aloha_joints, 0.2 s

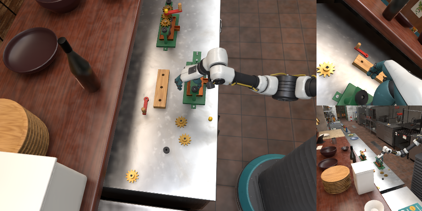R joints 33 26 86 19 -82 7, 577 -416 125, 0 0 -100, 98 -18 0, 67, tips 7 4 124, 23 86 126, 6 86 125, -10 40 66, -22 40 59. Torso joints 410. Base. Camera 641 141 1078, 8 -45 -89, -99 4 -11
[0.575, 0.445, 1.496, 0.340, -1.428, 0.122, 0.70, 0.007, 0.004, 0.124, 0.023, 0.086, 0.126, 0.006, 0.086, 0.125, -0.010, 0.040, 0.066, -0.022, 0.040, 0.059, 0.410, 0.000, 0.000, 0.000]

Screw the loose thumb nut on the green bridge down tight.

[0.552, 0.447, 1.532, 0.340, -1.442, 0.137, 0.56, 0.015, 0.004, 0.125, 0.024, 0.074, 0.126, 0.006, 0.075, 0.125, -0.010, 0.040, 0.066, -0.021, 0.040, 0.059, 0.410, 0.000, 0.000, 0.000]
